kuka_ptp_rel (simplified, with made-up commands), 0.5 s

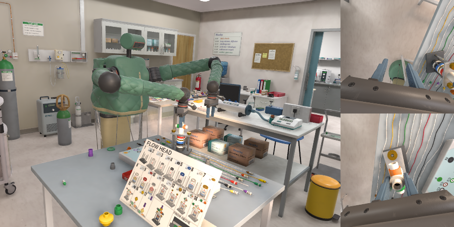R joints 94 28 -101 113 -91 80 -122, 654 21 188, 1 0 -100, 46 -89 1, 33. L joints 116 53 -124 116 98 -72 60, 687 280 228, 0 0 -100, 5 -100 0, 48. Torso joints 755. Base. Camera 1728 -1133 642, -70 68 -23, 69 73 5

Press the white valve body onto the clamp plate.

R: PTP_REL {A1 1.70, A2 0.19, A3 0.19, A4 0.41, A5 1.74, A6 0.22, A7 -0.08}
R: GRIP(19.2)
L: PTP_REL {A1 0.36, A2 -0.14, A3 0.36, A4 1.45, A5 -0.02, A6 -0.23, A7 1.59}
SET_torso({t1 -3.2})
